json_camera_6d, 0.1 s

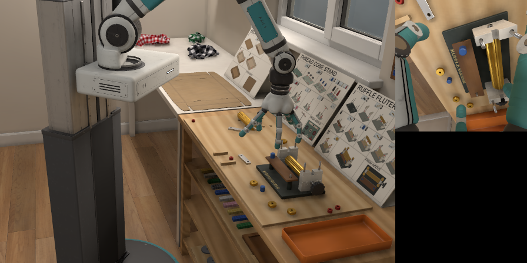R 255 12 1585, -4 92 39, 57 34 -75, 137, tips 0 -75 147, 111 -36 131, 45 63 147, -45 62 147, -112 -36 130. Base. Camera 792, 3 -92 -40
{"arm": {"position": [0.255, 0.012, 1.585], "rotation": [0.822, -0.189, 0.537, 0.568, 0.345, -0.748], "gripper": 0.137, "thumb": [0.000, -0.075, 0.147], "index": [0.111, -0.036, 0.131], "middle": [0.045, 0.063, 0.147], "ring": [-0.045, 0.062, 0.147], "little": [-0.112, -0.036, 0.130]}, "base": [0.000, 0.000, 0.000]}

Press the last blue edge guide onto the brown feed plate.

{"arm": {"position": [0.251, 0.015, 1.577], "rotation": [0.767, -0.218, 0.603, 0.640, 0.325, -0.696], "gripper": 0.122, "thumb": [0.000, -0.071, 0.147], "index": [0.113, -0.037, 0.129], "middle": [0.039, 0.054, 0.147], "ring": [-0.039, 0.053, 0.147], "little": [-0.113, -0.036, 0.129]}, "base": [0.000, 0.000, 0.000]}
